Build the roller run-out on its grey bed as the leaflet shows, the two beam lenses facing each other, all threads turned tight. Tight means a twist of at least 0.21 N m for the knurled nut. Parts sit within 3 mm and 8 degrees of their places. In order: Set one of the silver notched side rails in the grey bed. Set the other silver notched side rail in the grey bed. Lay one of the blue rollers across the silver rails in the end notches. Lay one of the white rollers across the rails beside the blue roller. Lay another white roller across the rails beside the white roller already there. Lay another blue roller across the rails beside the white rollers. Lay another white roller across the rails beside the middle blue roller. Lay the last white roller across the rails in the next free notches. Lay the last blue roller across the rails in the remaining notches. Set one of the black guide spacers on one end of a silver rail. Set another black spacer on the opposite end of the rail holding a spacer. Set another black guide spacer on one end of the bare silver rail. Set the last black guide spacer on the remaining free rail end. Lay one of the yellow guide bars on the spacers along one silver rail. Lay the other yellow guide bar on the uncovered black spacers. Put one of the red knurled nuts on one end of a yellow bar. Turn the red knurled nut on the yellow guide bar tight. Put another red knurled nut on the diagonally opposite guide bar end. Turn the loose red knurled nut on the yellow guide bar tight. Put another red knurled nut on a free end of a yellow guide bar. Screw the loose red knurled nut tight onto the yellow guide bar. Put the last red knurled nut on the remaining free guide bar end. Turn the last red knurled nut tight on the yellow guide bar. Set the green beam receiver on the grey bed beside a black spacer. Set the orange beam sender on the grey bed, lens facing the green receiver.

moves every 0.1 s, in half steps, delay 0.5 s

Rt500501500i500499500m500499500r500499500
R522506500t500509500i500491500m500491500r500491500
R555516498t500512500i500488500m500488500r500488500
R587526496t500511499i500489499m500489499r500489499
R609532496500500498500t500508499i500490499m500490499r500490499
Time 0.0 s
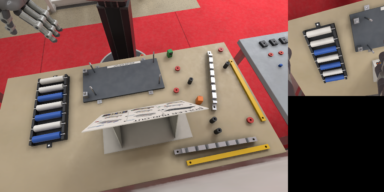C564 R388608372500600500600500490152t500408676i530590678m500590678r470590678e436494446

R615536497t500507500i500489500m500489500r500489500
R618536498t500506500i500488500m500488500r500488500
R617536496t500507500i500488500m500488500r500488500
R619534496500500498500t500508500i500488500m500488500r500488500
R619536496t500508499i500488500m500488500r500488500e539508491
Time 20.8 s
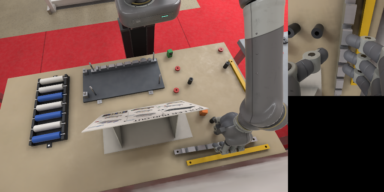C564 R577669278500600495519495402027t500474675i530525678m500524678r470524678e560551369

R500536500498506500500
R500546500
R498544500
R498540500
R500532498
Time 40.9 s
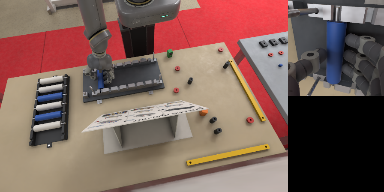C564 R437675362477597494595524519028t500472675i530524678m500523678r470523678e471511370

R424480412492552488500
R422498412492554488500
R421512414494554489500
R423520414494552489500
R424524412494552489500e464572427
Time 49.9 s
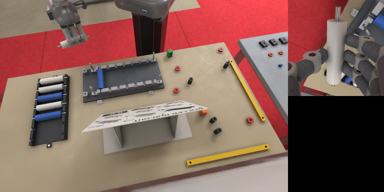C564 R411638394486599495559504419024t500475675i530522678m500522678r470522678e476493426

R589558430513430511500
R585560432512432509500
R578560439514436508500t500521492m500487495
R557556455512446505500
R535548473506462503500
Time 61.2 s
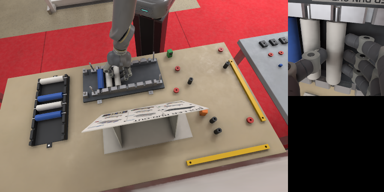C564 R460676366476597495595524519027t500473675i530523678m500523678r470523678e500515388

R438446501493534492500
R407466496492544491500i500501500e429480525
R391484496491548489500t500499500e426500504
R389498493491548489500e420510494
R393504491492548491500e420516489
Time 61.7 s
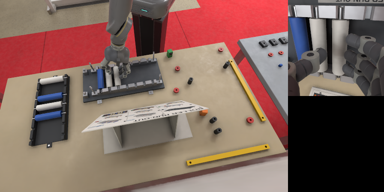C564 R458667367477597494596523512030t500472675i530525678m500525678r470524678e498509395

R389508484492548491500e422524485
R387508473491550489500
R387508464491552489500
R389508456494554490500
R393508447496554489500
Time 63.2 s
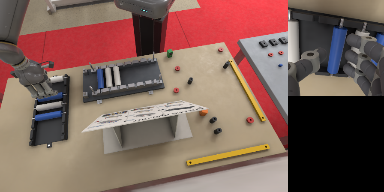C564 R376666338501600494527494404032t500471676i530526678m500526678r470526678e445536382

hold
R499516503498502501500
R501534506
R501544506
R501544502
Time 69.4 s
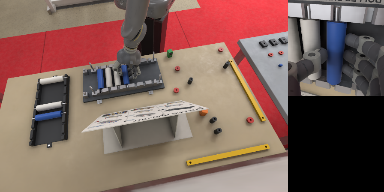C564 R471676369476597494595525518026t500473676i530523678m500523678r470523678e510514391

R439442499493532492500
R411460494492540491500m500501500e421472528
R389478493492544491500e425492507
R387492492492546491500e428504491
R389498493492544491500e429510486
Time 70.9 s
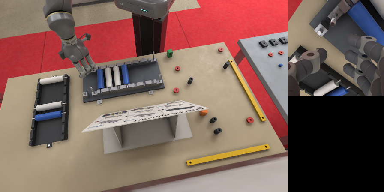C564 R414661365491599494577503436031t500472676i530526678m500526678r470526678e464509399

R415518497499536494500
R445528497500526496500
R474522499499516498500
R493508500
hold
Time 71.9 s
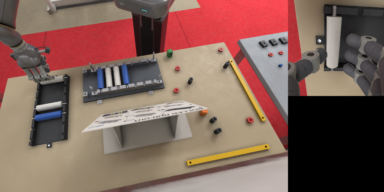C564 R367666363502600494519494402031t500472676i530526678m500526678r470526678e437533390

hold
R502528503
R503554505
R502562503
R500552500e486534487
R500530500
hold
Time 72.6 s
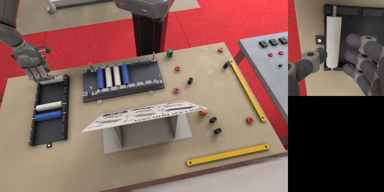C564 R367667363501600493520493402031t500472676i530526678m500526678r470526678e437532390

hold
hold
hold
hold
Rt500503500i500497500m500498500r500497500
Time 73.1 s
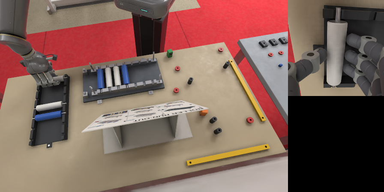C564 R367680363501600494520494402031t500472676i530526678m500526678r470526678e433540388

R500502500t500504500i500495500m500496500r500495500
R500504500i500495500r500495500
Rt500499500i500501500m500500501r500501500
R501504502t500508497i500496498m500497499r500496498
R501500502t500517494i500491497m500493498r500491497
R503472501500498500500t500524491i500487496m500488496r500487496
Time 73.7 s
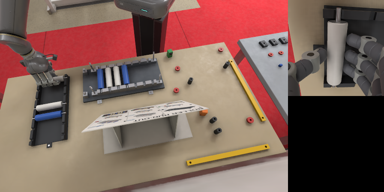C564 R368679363501600494520493402030t500472675i530525678m500526678r470525678e433540388

R506438499501492502500
R528414493500480504500i500487496m500488496r500487496
R557412487500466507500
R586428480501460509500e579424516
R607450477503460510500e585434511
R619468477505458509500e581444513
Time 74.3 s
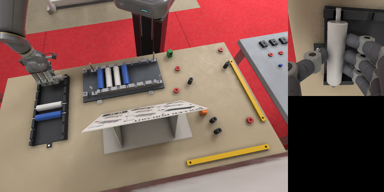C564 R368676363501600493521493402025t500475675i530523678m500523678r470523678e434539388

R621480481505458509500e578452515
R624488486505458509500e576460516
R626492489504460507500e575464517
R624494495505460509500
R624494502505460509500
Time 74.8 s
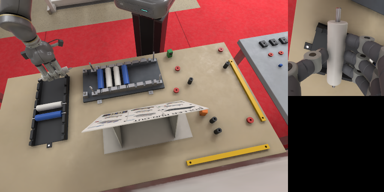C564 R389657359495600493552497415024t500475675i530523678m500523678r470523678e452519394

R624494511507460508500
R622494519507460508500
R621496524507460508500
R621498529507458508500e559480537
R617504534510460508500e545484534
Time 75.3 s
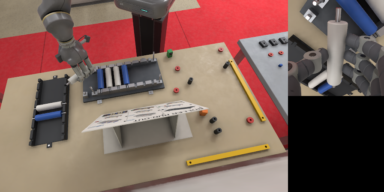C564 R423654356488599494581506442024t500475675i530523678m500523678r470523678e473507399

R614514537510460508500e542492524
R607534537510460508500e556506500
R596552534508462507500e572524477
R565564524508468507500
R533562513507474505500
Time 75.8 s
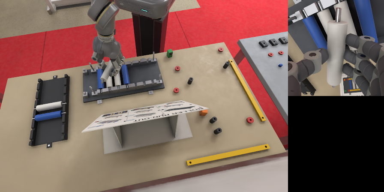C564 R457653362482598494596516479024t500475675i530523678m500523678r470523678e492500408

R512538505
R501512502
hold
hold
R500512500500498500500
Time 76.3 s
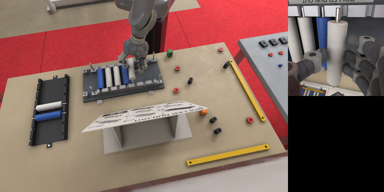C564 R481666371476597495596525515024t500475675i530523678m500523678r470523678e511504406

R500524500
R500524500
R500520500499500498500
R500518500
R500516500
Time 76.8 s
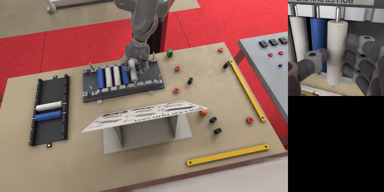C564 R482669371476597495595524518024t500475675i530523678m500523678r470523678e514508401

R500510500
R500502500
hold
hold
R500502500t500511496i500494498m500494498r500494498
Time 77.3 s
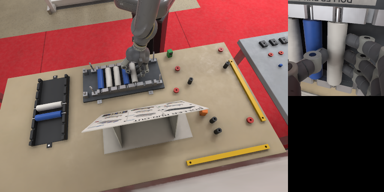C564 R482676371477597495595524519024t500475675i530523678m500523678r470523678e516513396

Rt500499500i500499500m500499500r500499500
Rt500498500i500502500m500502500r500501500
R497500499i500502500m500502500r500502500
R497498499t500499500
R497492499
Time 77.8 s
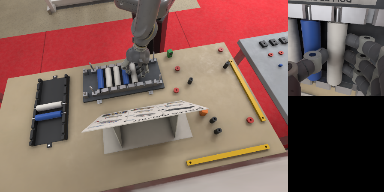C564 R482676371477597495595524519024t500475675i530523678m500523678r470523678e516514394

R497466499500504500500
R493442500499508498500r500501500
R468436498495518496500t500499501m500501500
R436444493494530494500t500498501i500501500
R406460485493538492500e421474519
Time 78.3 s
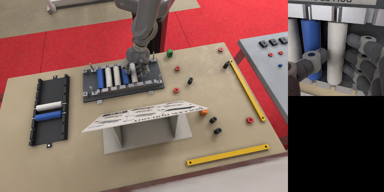C564 R482676371477597495595524519028t500474675i530526678m500525678r470525678e517514395

R389478481492540491500e427490498
R391492480492538491500e434502485
R397500479492536493500e439510478
R398502476494536494500e434514478
R398502472493536492500e430518479
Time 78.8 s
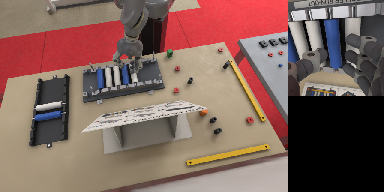C564 R469661369480598495598520496031t500472676i530526678m500526678r470526678e500502406

R393502467493538492500e430522479
R391502460493540492500
R388502452495542491500
R393502447495542491500
R394502441495542491500
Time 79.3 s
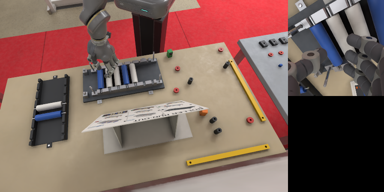C564 R443660363485599495593512464031t500472676i530526678m500526678r470526678e484503402

R398502437495542491500
R401504433495542491500
R402504427498542492500e457570453
R406504425498542492500e458580452
R413506426496540493500e455584459
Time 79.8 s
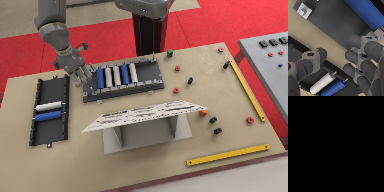C564 R412661351492600495572502430031t500472676i530526678m500526678r470526678e465512394

R423512436496536493500
R446524455497528495500
R470526473498518497500
R488512488498508501500
hold
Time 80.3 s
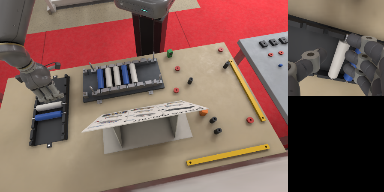C564 R383662329500600495534495406031t500472676i530526678m500526678r470526678e449536380

hold
hold
R499528503
R500552507
R501560506
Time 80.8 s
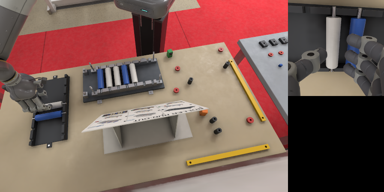C564 R375666322502600494519494402031t500472676i530526678m500526678r470526678e443548377

R501552502
R500530500
R498508501
R500500500
hold
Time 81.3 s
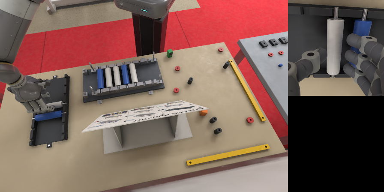C564 R375674323501600494520494402031t500472676i530526678m500526678r470526678e442550376

Rt500502500i500499500m500499500r500499500
R502502499t500505500i500495500m500496500r500495500
Rt500505500
R500502500t500500499i500495500m500496500r500495500
R500504500t500507498i500498499m500498499r500498499
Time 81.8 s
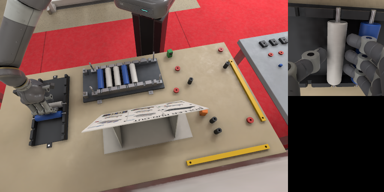C564 R375679323501600494520494402031t500472676i530526678m500526678r470526678e441554375

Rt500516495i500494498m500494498r500494498
Rt500524491i500490496m500491497r500490496
R500482500500498500500m500490497
R503450501500496500500i500489496m500489496r500488496
R516424512499486503500m500489497
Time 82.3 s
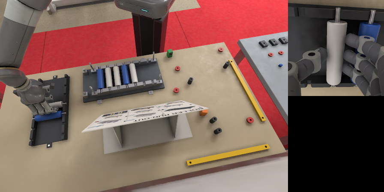C564 R375679323501600494520493402027t500473676i530523678m500523678r470523678e441554375

R536412530500474507500t500521492e544408523
R560426548502466508500e558398531
R580448562502462508500e560400539
R591470569502462508500
R598482573504462507500
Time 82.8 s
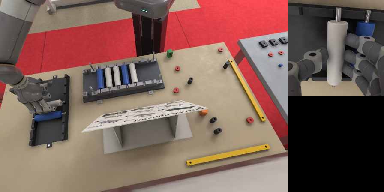C564 R376673324501600493523493403024t500475676i530523678m500523678r470523678e441551376

R603492570505462509500t500520493i500490497m500490497r500489497
R604500567505462509500
R609502564507462508500
R609502559507462508500
R610502554506462506500t500519493
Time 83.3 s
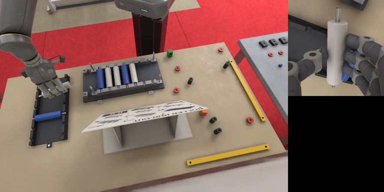C564 R396658339495600493554497416024t500475676i530523678m500523678r470523678e456524386

R612502548506462506500
R612502541507464508500
R612502537507464508500
R613502531507464508500
R617502529507464508500e569488522
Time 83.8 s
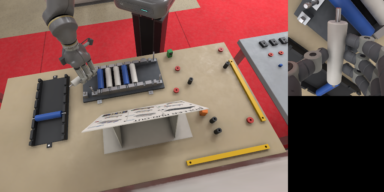C564 R425657356489599494581505441024t500475676i530523678m500523678r470523678e470508399

R617502527508464507500t500518493m500491497r500490496e561490525
R620504523508464507500e559494521
R618514519510464508500i500491497e563504509
R611524516510464508500r500490497e574516496
R588538511507468505500e573528483
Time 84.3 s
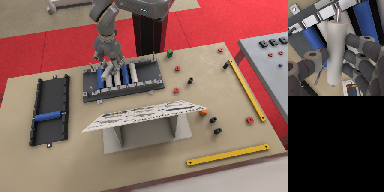C564 R456658367483598494595515473024t500475676i530523678m500523678r470523678e489501406

R555548507506476503500e562538468
R525540504504486502500e537530469
R507516500502494499500e510512485
Re496500498
R498498501
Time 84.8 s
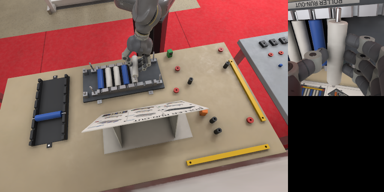C564 R488662373477597495597523509024t500475676i530523678m500523678r470523678e509501410

hold
R500508500
R500520500498500501500
R500526500498498501500
R500522500
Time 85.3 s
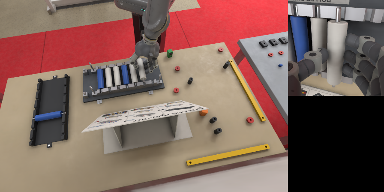C564 R493668373476597495595524519024t500475676i530523678m500523678r470523678e518507405

R500518500
R500516500499500498500
R498514501
hold
hold
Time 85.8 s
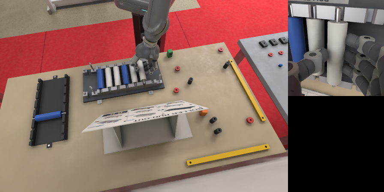C564 R493673373476597495595525519024t500475676i530523678m500523678r470523678e521510402

Rt500518493i500489497m500490497r500489496
R500500500
Rt500513496i500492498m500493498r500492498
R500502500t500504499i500498500m500498500r500498500
Rt500499500i500501500m500501500r500501500
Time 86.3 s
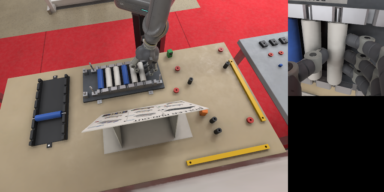C564 R493676373477597494595524519024t500476676i530523678m500523678r470523678e523513399

Rt500498500i500502500m500502500r500502500
R497502499t500498500i500502500m500502500r500502500
R497498499
R497490499
R497464499500504500500t500497500
R492438493499510498500t500498500
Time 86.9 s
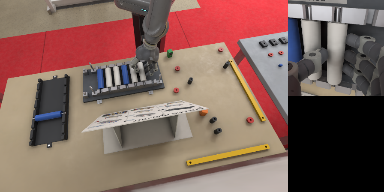C564 R493676373477597494595524519027t500475676i530525678m500524678r470524679e524513399

R471432475495518496500
R449442453494528494500
R431460434493532492500
R421478424493534492500
R411488420493536492500
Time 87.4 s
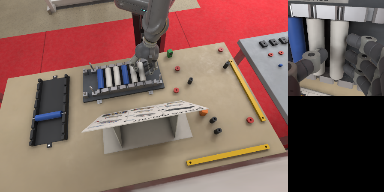C564 R493670373477597495596524517030t500473676i530526678m500526678r470526679e521510402

R407494420493538492500e438518462
R404498422493538492500e440524461
R403498425492538491500e438526462
R399496429492538491500e438528465
R396496433493538492500e437530467
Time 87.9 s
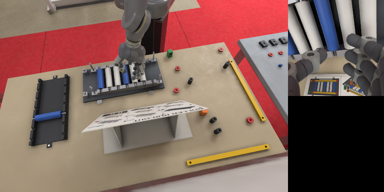C564 R476659357481598495598518488031t500472676i530526678m500526678r470526679e500502405

R395498436494538494500
R391498441494536494500
R388498447495536491500
R387498453495538491500
R386498455495538491500
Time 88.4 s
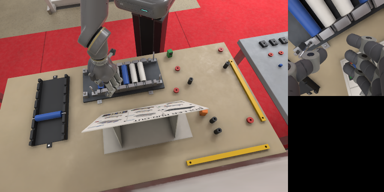C564 R449658336488599495587508452031t500472676i530526678m500526678r470526679e483509395

R385496458496538493500
R383498462496538493500
R382502465496538493500
R384512468498538492500
R396526473498534492500
